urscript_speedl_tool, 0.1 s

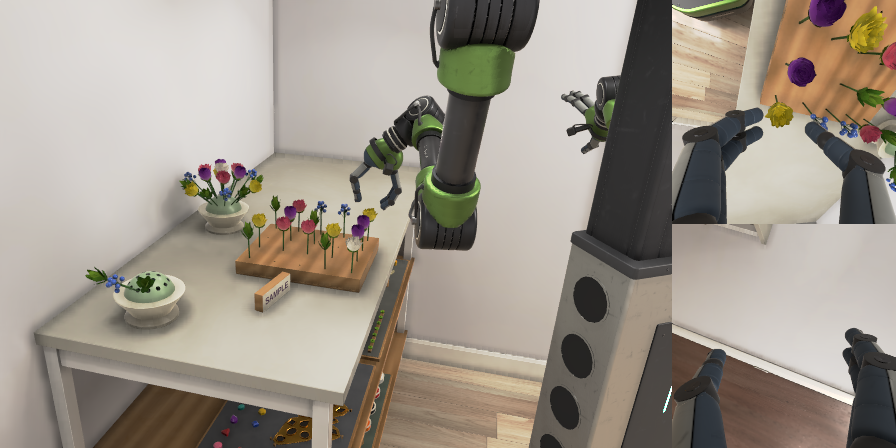R 635 310 1456, -5 22 97, -39 -90 18, 126, tips 0 -75 146, 12 74 147, -12 74 147. L 102 474 1287, -18 98 11, -98 -18 0, 46, tips 0 32 146, 12 -31 147, -12 -31 147. Base. Camera 1471, 1 39 92, 100 -3 0

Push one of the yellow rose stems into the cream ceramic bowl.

speedl(in_tool([0.000, 0.000, 0.000, 0.00, 0.00, 0.00]), a=5) # right
rq_move(0) # right
set_thumb([0.000, 0.000, 0.000]) # right
set_index([0.000, 0.000, 0.000]) # right
set_middle([0.000, 0.000, 0.000]) # right
speedl(in_tool([0.001, -0.002, 0.071, 0.00, 0.00, 0.00]), a=5) # left
rq_move(162) # left
set_thumb([0.000, 0.000, 0.000]) # left
set_index([0.000, 0.000, 0.000]) # left
set_middle([0.000, 0.000, 0.000]) # left
set_base([0.000, 0.000, 0.00])
